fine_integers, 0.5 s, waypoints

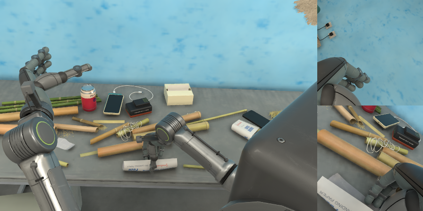R 627 -244 821, -8 14 -99, 86 -48 -14, 43, tips 18 25 148, 25 83 149, 5 88 148, -15 83 145, -33 86 130. L 702 3 1292, 24 -96 15, -97 -24 0, 114, tips 18 13 147, 25 -124 148, 5 -124 149, -15 -125 145, -33 -123 122. Camera 75 338 1641, 55 -61 -57, -71 -70 5
62732,-24362,82105,-25731,-14978,12,4259,1849,2503,14842,2504,8310,14909,501,8774,14772,-1498,8332,14484,-3301,8589,13005,70223,314,129155,12623,-9863,14670,11420,1790,1258,14702,2509,-12407,14843,473,-12448,14911,-1494,-12528,14465,-3342,-12296,12238

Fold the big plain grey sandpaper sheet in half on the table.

62996,-24634,81608,-24721,-14210,1015,3269,1849,3303,14642,2504,8010,14809,501,8774,14872,-1496,8055,14481,-3299,8400,13005,70293,272,129112,12610,-9866,14675,11420,1790,1258,14702,2509,-12407,14843,473,-12448,14911,-1495,-12528,14466,-3342,-12296,12239
